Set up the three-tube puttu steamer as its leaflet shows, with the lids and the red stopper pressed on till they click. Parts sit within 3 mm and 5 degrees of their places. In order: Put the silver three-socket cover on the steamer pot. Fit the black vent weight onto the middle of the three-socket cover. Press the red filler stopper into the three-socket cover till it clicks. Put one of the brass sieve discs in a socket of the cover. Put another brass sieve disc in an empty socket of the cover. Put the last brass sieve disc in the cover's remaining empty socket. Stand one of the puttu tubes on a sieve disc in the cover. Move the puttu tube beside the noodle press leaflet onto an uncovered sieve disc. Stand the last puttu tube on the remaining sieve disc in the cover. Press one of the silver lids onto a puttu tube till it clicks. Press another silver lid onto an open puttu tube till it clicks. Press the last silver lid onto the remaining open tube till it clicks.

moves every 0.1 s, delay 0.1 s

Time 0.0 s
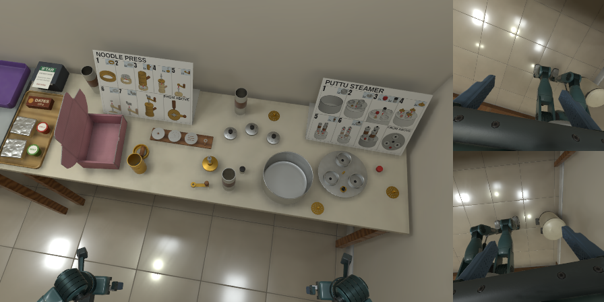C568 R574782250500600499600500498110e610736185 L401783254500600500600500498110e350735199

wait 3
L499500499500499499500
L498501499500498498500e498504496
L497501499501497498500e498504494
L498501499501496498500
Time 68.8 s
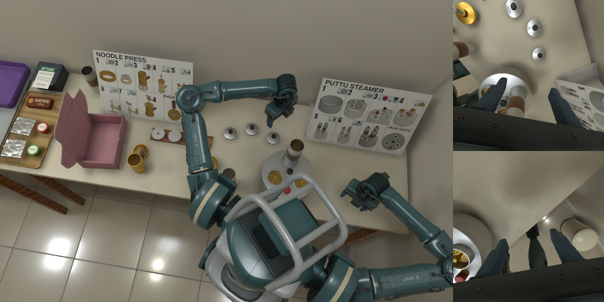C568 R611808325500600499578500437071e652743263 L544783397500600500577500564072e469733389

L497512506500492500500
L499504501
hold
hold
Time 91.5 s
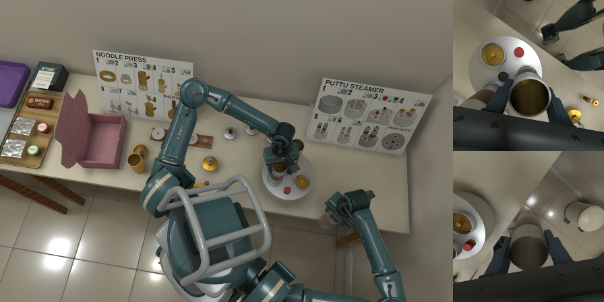C568 R590798310500600499566499425053e604742237 L544796352504598483402501481053e473723389

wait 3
L499499500500500500515
L499500501
hold
hold
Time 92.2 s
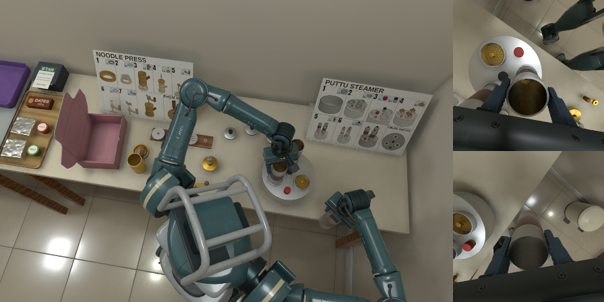C568 R590798310500600499566499425053e604742237 L544796352504598483402501481066e473723389

hold
R497495505 L500492500
R493489512 L500479499
R488482522 L497469504500499500500
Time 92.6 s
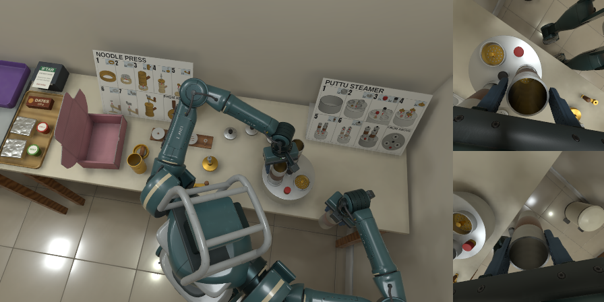C568 R590798311499600499566500425053e604741237 L544795352504598483402501481068e473723389

R484476530 L492466510501498500500
R482474536 L484480521501496501500
R480474538 L476503532502494501468
R479476540e488482540 L471521539502493501500
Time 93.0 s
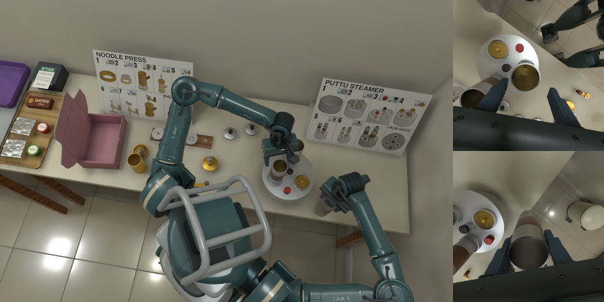C568 R584789322500600499566499425053e603736250 L541783357504599484402501478068e467719389

R478479541e485483542 L470527541503491501500
R479488541e485490541 L471528539503490501500
R480499539e485496540 L473529538504490502500
R484511531e489502531 L473531538504490502500
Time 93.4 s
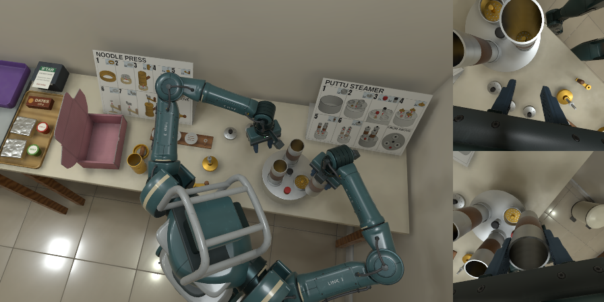C568 R575781339500600498566499425053e598729268 L529793373505599488406501466039e453724395

R491520518e496507517 L473531538504489502500
R498519506e501508506 L473531537503489502500e474523509
R500510501e501504501 L473532536503489502500e474532510
L473533536503490502500e476531508
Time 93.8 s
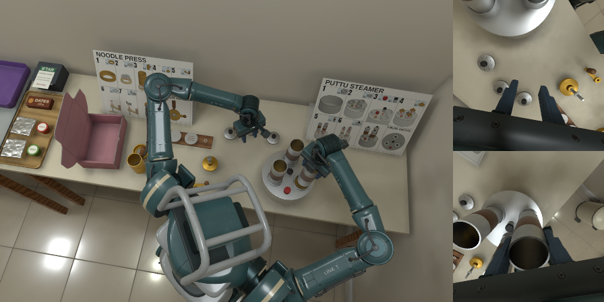C568 R571787348500600499566499425053e595731277 L517806389504600494412500452036e442732398

L473534536504490502500e478529505
L474535535503491502500e482526503
L476536533503491502500e486522502
L480534528502493502500e490520502
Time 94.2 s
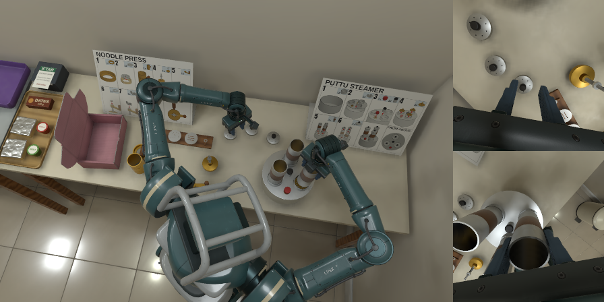C568 R571788348500600499566499425053e595732277 L506820404501600498420500440036e432744401

L485530520502495502500e494520502
L491520511
L497508504501499500500
hold
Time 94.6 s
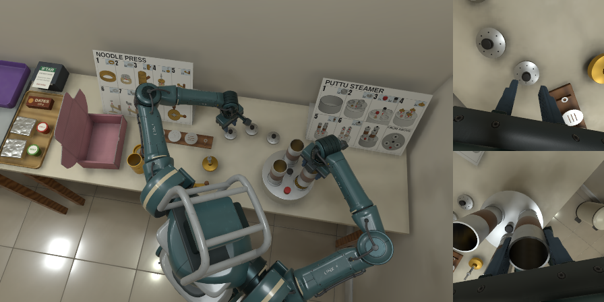C568 R571788348500600499566499425053e595732277 L500832413499600500424500435036e429752401

hold
hold
R499500500
R498502499
R497503499
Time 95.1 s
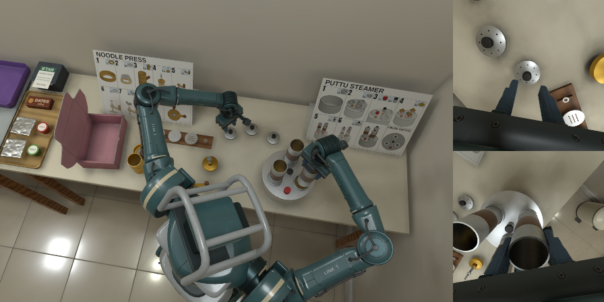C568 R571788348500600499566499425053e595732277 L500833413499600501425500434036e429752401

R498503499
R498503499
R497503499
R498503500
